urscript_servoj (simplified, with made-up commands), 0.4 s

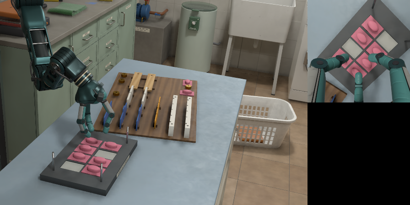R joints 69 40 91 36 -92 129, 350 -498 101, 14 -24 -96, -98 12 -17, 50, tips 0 -33 153, 29 17 153, -29 17 152. Torso joints 626. Base. Camera 364 -1720 800, 12 89 -44, 99 -10 8
servoj([1.1983, 0.7017, 1.5966, 0.6274, -1.6059, 2.2531])
rq_move(169)
set_thumb([0.000, -0.033, 0.153])
set_index([0.029, 0.017, 0.153])
set_middle([-0.029, 0.017, 0.152])
set_torso([0.626])
set_base([0.000, 0.000, 0.0000])

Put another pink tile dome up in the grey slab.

servoj([1.1440, 0.6208, 1.6747, 0.7945, -1.5673, 1.6968])
rq_move(168)
set_index([0.029, 0.016, 0.153])
set_base([0.000, 0.000, 0.0001])
